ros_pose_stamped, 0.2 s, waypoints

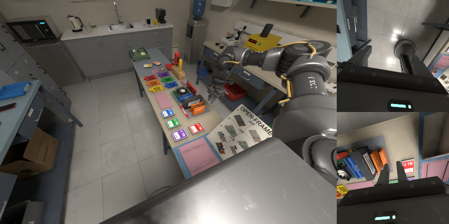R 507 -499 179, 0 0 -100, -100 -1 0, 20. L 477 415 438, 0 0 -100, 0 -100 0, 110. Base. Camera 120 -31 702, 59 -25 -77, -39 -92 0
right_pose: {position: {x: 0.5071, y: -0.4989, z: 0.1793}, orientation: {x: -0.712, y: 0.702, z: -0.002, w: 0.001}}
right_gripper: {position: 0.0204}
left_pose: {position: {x: 0.4774, y: 0.4155, z: 0.4378}, orientation: {x: 1.000, y: 0.000, z: 0.000, w: 0.000}}
left_gripper: {position: 0.1100}
base: {forward: 0.0000, left: 0.0000, turn_left: 0.000}

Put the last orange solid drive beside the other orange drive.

right_pose: {position: {x: 0.5063, y: -0.5007, z: 0.1793}, orientation: {x: -0.713, y: 0.701, z: 0.000, w: 0.001}}
left_pose: {position: {x: 0.4782, y: 0.4169, z: 0.4377}, orientation: {x: 1.000, y: 0.000, z: 0.000, w: 0.000}}
